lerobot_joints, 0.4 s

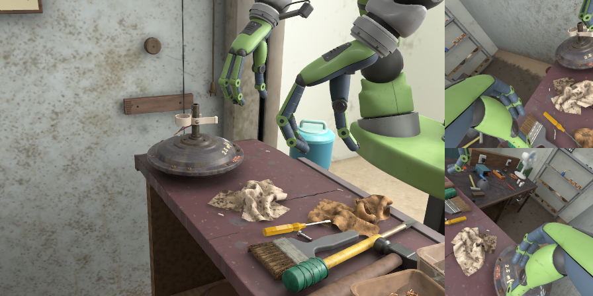R joints -53 25 -36 103 -14 28 13, 617 -53 173, -4 -2 -100, 96 26 -4, 59, tips 15 -3 145, 23 71 144, 6 72 144. L joints 6 19 9 92 -9 39 -27, 669 258 185, -3 3 -100, -87 48 4, 59, tips 15 3 144, 23 -71 144, 6 -71 144. Torso joints 391. Camera 1099 760 430, -43 -82 -37, -89 45 2
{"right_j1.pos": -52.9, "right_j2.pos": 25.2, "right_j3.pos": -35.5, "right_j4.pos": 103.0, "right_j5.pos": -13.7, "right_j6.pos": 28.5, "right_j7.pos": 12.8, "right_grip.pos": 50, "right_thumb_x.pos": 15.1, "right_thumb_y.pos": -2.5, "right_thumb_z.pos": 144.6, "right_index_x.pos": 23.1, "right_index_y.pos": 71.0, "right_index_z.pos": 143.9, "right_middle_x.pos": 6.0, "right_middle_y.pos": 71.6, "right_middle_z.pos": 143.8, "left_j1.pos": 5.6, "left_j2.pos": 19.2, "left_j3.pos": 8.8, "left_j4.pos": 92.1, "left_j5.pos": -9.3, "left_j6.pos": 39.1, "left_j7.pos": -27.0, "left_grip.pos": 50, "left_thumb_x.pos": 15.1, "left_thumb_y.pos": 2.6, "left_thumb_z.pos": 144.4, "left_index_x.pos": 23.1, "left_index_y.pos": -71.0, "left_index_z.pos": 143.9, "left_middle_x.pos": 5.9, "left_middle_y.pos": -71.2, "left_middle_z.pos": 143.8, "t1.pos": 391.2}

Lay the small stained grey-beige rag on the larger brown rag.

{"right_j1.pos": -45.8, "right_j2.pos": 24.5, "right_j3.pos": -26.3, "right_j4.pos": 106.5, "right_j5.pos": -10.1, "right_j6.pos": 25.6, "right_j7.pos": 0.8, "right_grip.pos": 26, "right_thumb_x.pos": 15.3, "right_thumb_y.pos": 15.0, "right_thumb_z.pos": 146.4, "right_index_x.pos": 23.1, "right_index_y.pos": 59.0, "right_index_z.pos": 143.9, "right_middle_x.pos": 6.0, "right_middle_y.pos": 59.6, "right_middle_z.pos": 143.8, "left_j1.pos": 2.8, "left_j2.pos": 32.4, "left_j3.pos": 15.1, "left_j4.pos": 84.4, "left_j5.pos": -9.2, "left_j6.pos": 41.7, "left_j7.pos": -37.6, "left_grip.pos": 28, "left_thumb_x.pos": 15.2, "left_thumb_y.pos": -14.5, "left_thumb_z.pos": 146.4, "left_index_x.pos": 23.1, "left_index_y.pos": -61.2, "left_index_z.pos": 144.0, "left_middle_x.pos": 5.9, "left_middle_y.pos": -61.4, "left_middle_z.pos": 143.9, "t1.pos": 391.2}
